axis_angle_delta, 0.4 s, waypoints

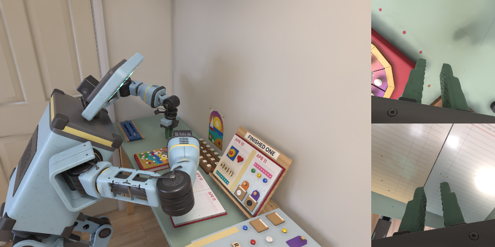R 438 -236 82, 1 0 -100, 51 -86 0, 21. L 550 191 71, -6 9 -99, 87 50 0, 21. Base. Camera 63 -1037 769, 39 82 -42, 90 -43 1

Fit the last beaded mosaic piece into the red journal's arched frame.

right position: 0.0 0.0 0.0
left position: 8.0 12.8 -1.2; rotation: -0.87 -0.49 -0.08 5.8
base: 0.0 0.0 0.0
